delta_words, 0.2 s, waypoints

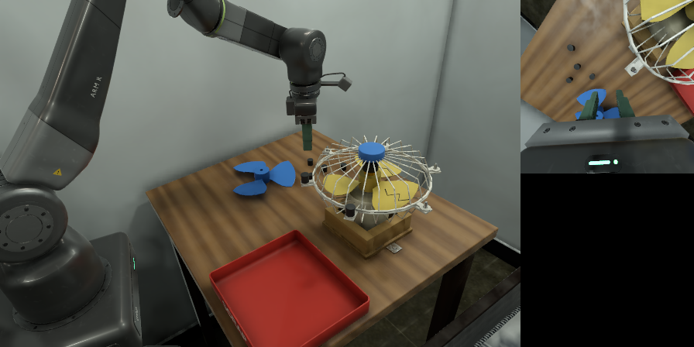R 70 423 764, 0 100 0, -14 0 -99, 33. Camera 571, -6 55 83, 99 11 0

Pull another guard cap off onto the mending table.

R left 7 up 35 near 54 tipaway 0
